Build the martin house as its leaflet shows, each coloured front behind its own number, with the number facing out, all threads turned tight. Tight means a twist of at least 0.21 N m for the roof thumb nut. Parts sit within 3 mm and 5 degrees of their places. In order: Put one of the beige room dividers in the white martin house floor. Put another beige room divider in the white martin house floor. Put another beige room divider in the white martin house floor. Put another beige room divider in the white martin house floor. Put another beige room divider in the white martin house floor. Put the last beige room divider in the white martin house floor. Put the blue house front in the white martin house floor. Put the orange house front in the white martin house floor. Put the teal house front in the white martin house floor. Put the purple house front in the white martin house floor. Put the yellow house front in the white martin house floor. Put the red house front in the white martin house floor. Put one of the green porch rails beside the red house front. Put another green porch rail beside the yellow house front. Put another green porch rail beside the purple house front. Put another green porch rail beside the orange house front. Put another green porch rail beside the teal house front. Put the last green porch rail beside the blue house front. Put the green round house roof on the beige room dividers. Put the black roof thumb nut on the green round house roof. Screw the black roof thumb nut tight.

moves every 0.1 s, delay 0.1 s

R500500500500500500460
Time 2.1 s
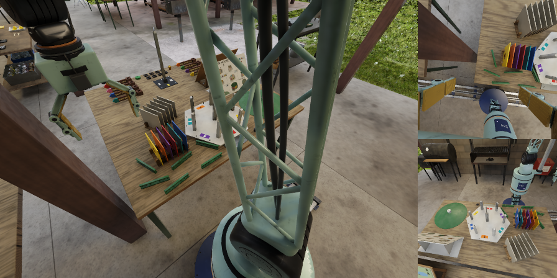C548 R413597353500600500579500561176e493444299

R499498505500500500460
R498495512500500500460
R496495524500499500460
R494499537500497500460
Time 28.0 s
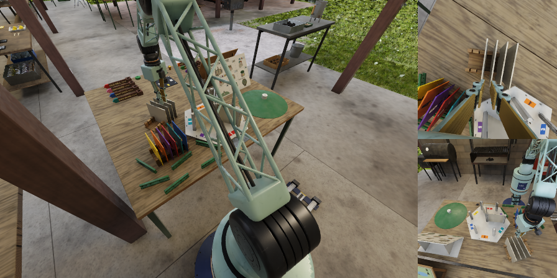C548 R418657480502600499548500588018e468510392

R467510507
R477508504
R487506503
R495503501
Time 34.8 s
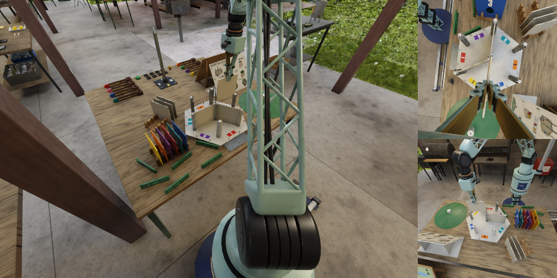C548 R530628500496600497440500580004e533493395

R500503500
R500504500
R500505500
R501504502
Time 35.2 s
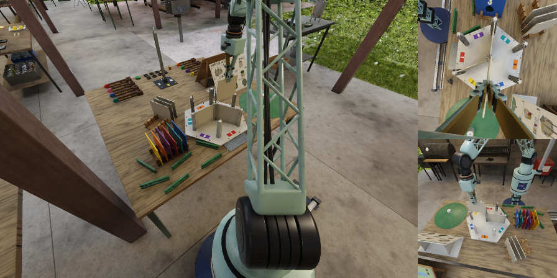C548 R530630499496600497440499580004e533493395

R503504502
R502506501
R501509501
R498515499502500498500
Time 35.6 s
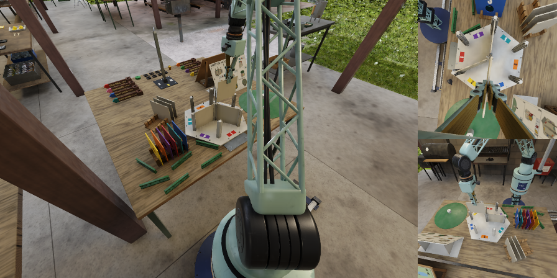C548 R530632500495600497440500580004e534495397

R497522498503500497500
R496532497503500497500
R497539498502500498500
R498546499500500499500
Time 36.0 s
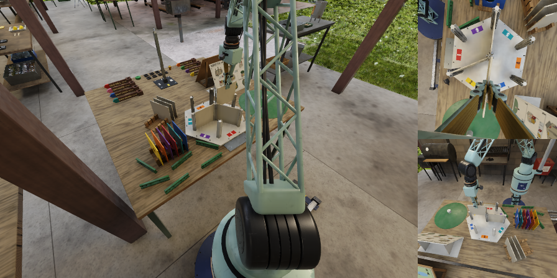C548 R529644499499600501440499580004e531496398

R499545500
R500542501
R500535500
R500524500
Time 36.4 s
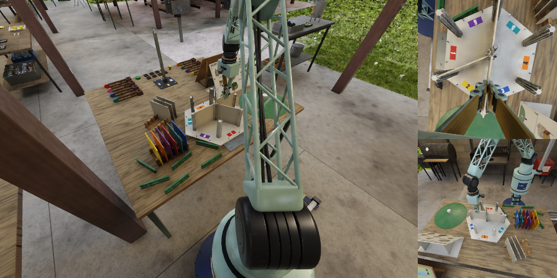C548 R529663499500600501440499580004e530505405

R500515500
R500506500
hold
R500501500
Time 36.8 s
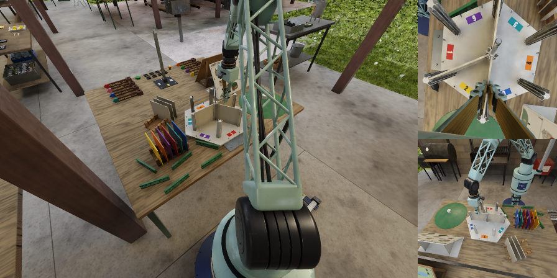C548 R528669499500600501440499580004e530509407

hold
R500501500500500500512
hold
hold
hold
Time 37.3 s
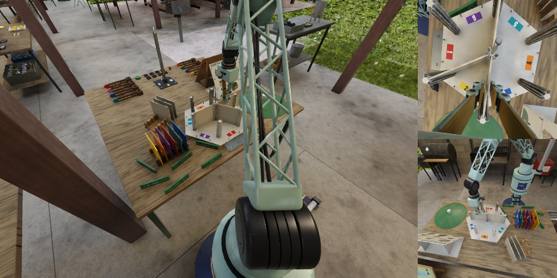C548 R529669499500600501440499580018e530509407

R500498500
R500490500
R499480500
R495468500500501500500
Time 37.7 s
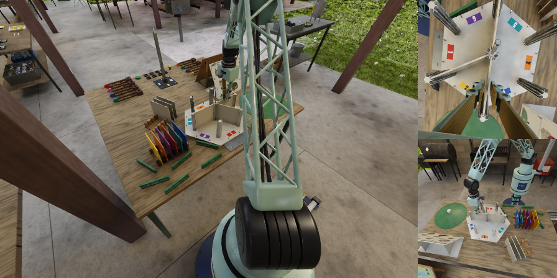C548 R529666499500600501440499580018e530508407

R489463501499503500500
R477465501499506500500
R466474502499509500500
R456483504500512500500
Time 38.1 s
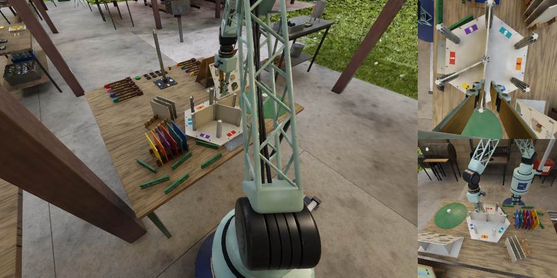C548 R521651499500600501445499584018e527501401

R452491504500513500500
R452497504499514500500
R453500505499515501500
R454502505500515501500
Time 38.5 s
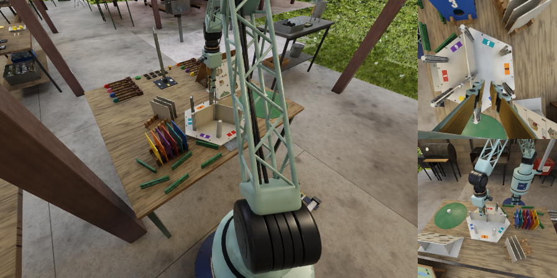C548 R501647501501600500464500593018e516501400

R455503504500515501500
R455504504501516501500
R456505504501516501500
R456504503500515501500
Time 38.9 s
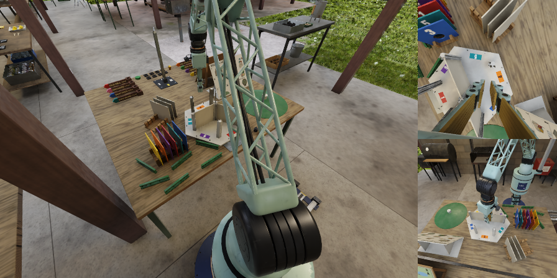C548 R480649503501600500488500599018e504506402

R456506503500515501500
R456506504501515501500
R455505504501515501500
R455507503500515501500
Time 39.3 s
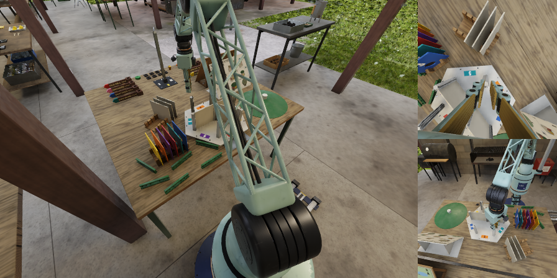C548 R461651504501600500511500599018e493512404

R454509503500515501500
R453509502501515501500
R452509503501514501500
R453510502501512501500
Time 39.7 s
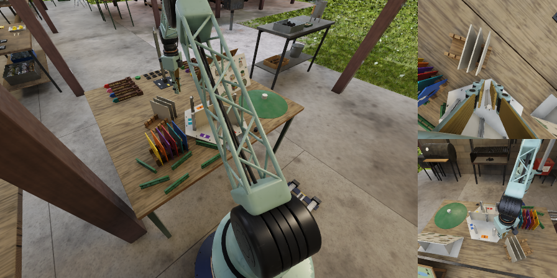C548 R440654505501600499534500594018e481521405

R454512502501511502500
R461512501501508502500
R469511501501505501500
R480509501
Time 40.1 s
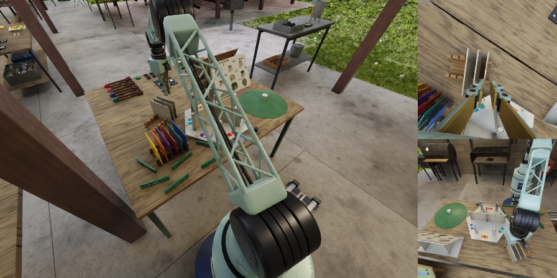C548 R422659506501600500548500588018e470532406

R489507500
R496503501
R498501500
hold
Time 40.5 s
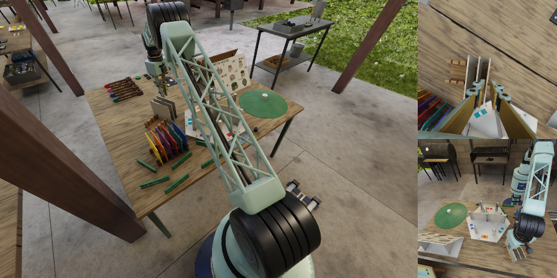C548 R417661506501600500549500587018e466537407

hold
hold
R500508500
R500517499
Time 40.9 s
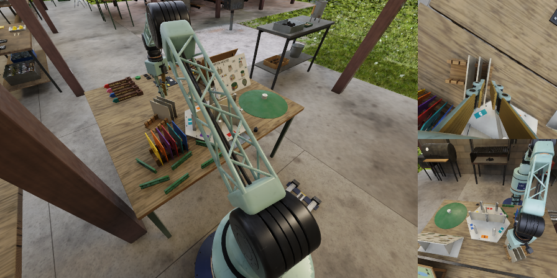C548 R417662506500600500549500587018e466536407

R500524499
R500524500500500501500
R500519500
R500512500
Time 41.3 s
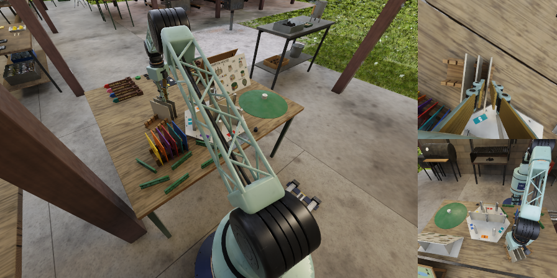C548 R417672506500600500549500587018e466540408

hold
R500501500
hold
R500500500500500500482
R500500500
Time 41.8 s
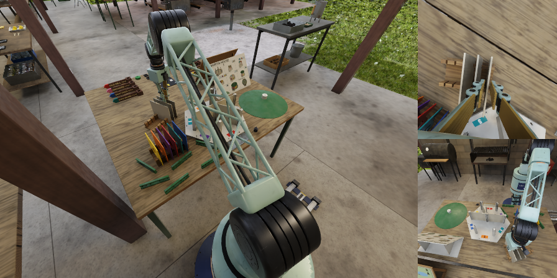C548 R417674506499600500549500587018e466542409

hold
hold
hold
hold
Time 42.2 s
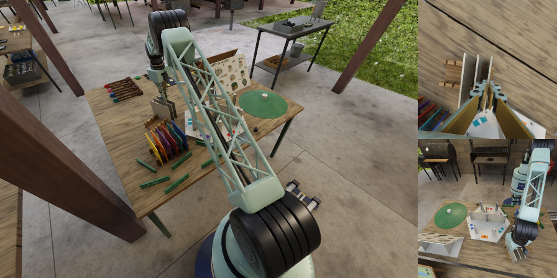C548 R417674506499600500549500587004e466542409

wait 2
R500491500
R500480500
R501465500500501500500
R503457500
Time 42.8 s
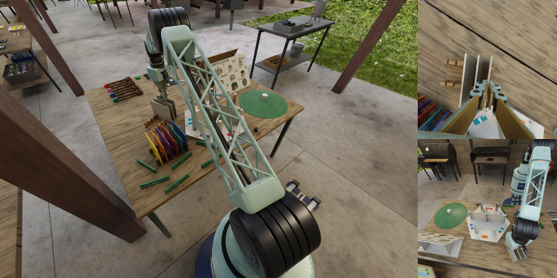C548 R417670506499600500549500587004e466539408

R511452499499503499500
R520453498499506499500
R528458498499509500500
R535462499499510500500
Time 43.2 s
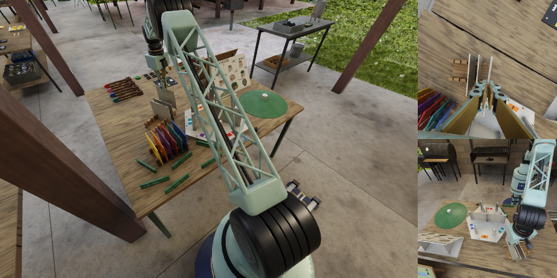C548 R422650505500600501553499585004e470527404

R539467499498511499500
R540471499498513499500
R542476500498514498500
R543478501498514498500
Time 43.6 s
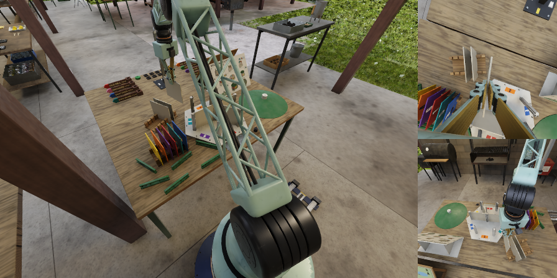C548 R438635505499600500567500574004e481514401

R543482502499514498500
R543484502499515499500
R543486502499515499500
R543489502498515499500
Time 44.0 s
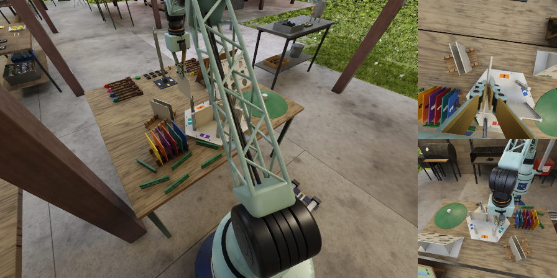C548 R457626506500600499582500557004e492506399

R543491503498515499500
R545493503499515498500
R546497504499514498500
R547500504499514499500
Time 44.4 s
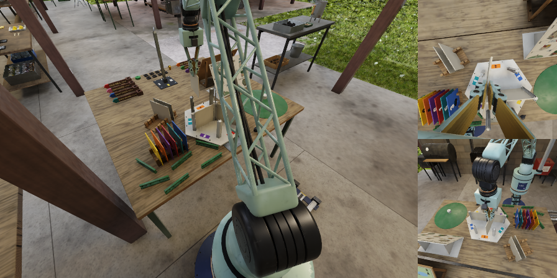C548 R476622507500600497593501536004e502503399

R547503505499513499500
R545505504499511499500
R538508503500508499500
R530509502500505499500
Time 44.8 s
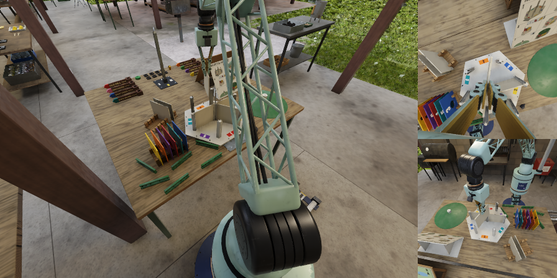C548 R497623508500600495598501518004e514502401

R519507501500503499500
R510506500
R504503499
R501501500
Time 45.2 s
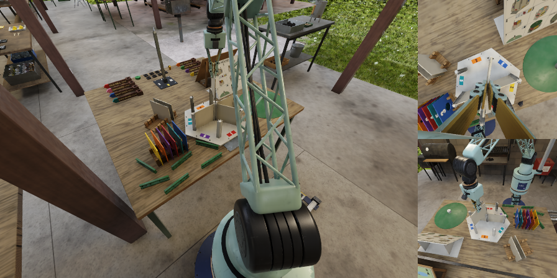C548 R506627509499600495599501512004e519503402

hold
hold
R500500500
hold
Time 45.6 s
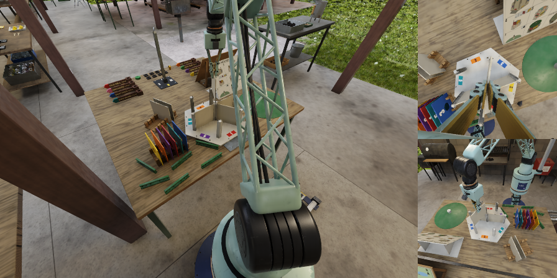C548 R507627509500600495599500512004e519503403

hold
R500502500
R500505501500499500500
R500506501
R500505501
R499504501
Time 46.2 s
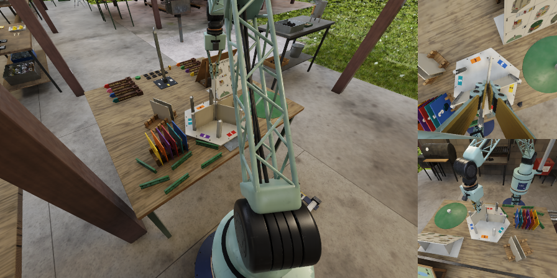C548 R507629509500600495599500513004e519504403

R499505503
R500506502
R500508500
R500514497502500500500
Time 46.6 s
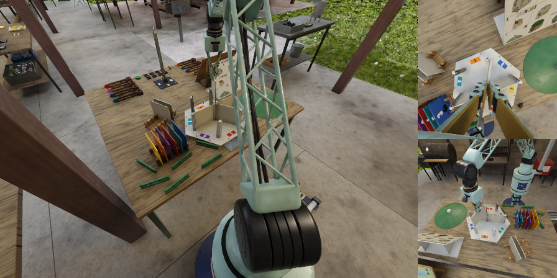C548 R506631510500600495599500513004e518506404

R500521496503500500500
R501531495503500500500
R501539496503500500500
R500545497
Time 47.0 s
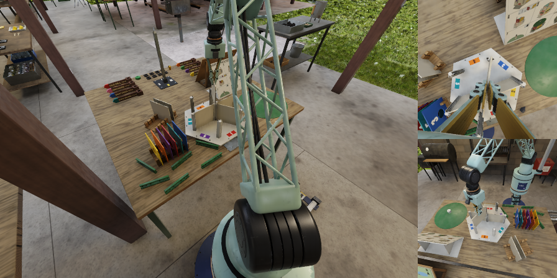C548 R507641509500600499599500513004e518505404

R500545499
R500542500
R500535500
R500524499
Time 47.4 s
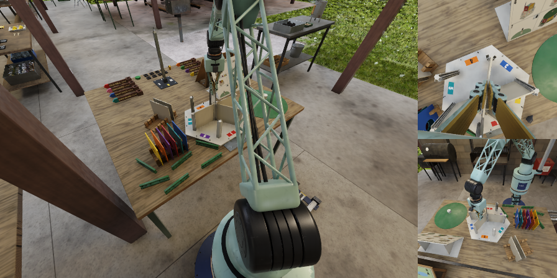C548 R507661508500600501599500513004e518512408

R500516500
R500506499
hold
hold
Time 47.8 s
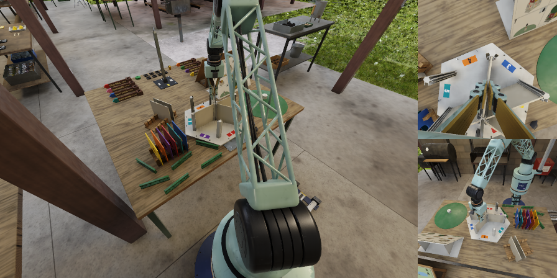C548 R507668508500600501599500513004e517516411

R500501500500500500512
hold
hold
hold
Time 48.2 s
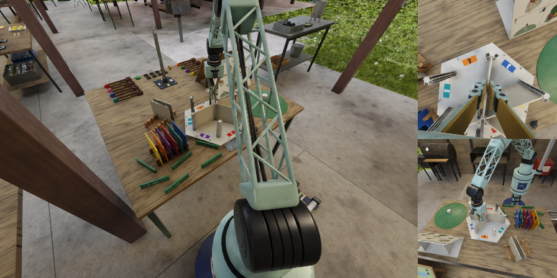C548 R507668508500600501599500513015e517516411

hold
R500499500
R500494500
R500485500
R498476500
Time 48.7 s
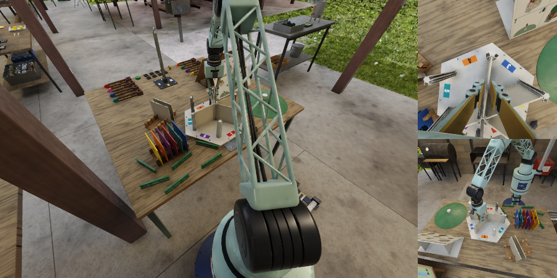C548 R507667508500600501599500513018e517515411

R495470499500499500500
R484470497499496500500
R468476495499492500500
R456485494499489500500
